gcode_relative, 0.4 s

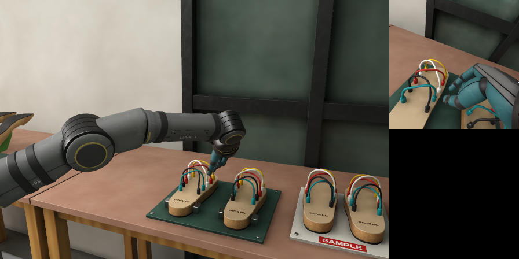R 567 -305 110, 6 45 -89, 99 -14 -1, 5, tips 13 27 104, 13 52 105, 5 37 62. Base. Camera -231 -589 454, 89 38 -26, 39 -92 -1

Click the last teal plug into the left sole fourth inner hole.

G91 G1 X-9.7 Y0.0 Z9.4 A0.0 B0.0 C0.0 S23.6
M100 (thumb) -0.1 -14.3 0.1
M100 (index) 0.1 14.2 -0.2
